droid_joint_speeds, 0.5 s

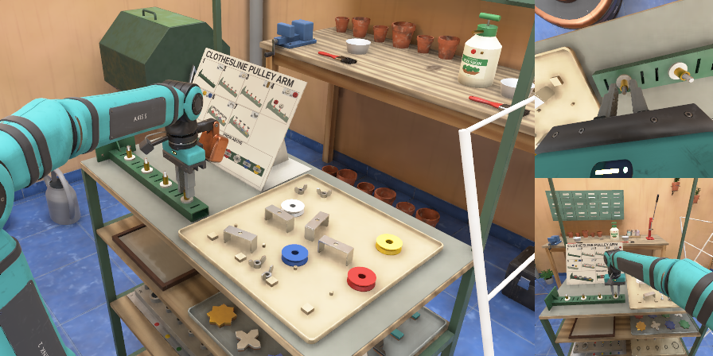R joints -31 -13 115 0 78 27, 450 235 55, 0 0 -100, -7 100 0, 22. Camera -21 -685 667, 53 69 -49, 80 -61 2

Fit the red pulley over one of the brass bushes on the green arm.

[0.03, -0.02, -0.11, 0.00, 0.13, -0.04, 0.80]
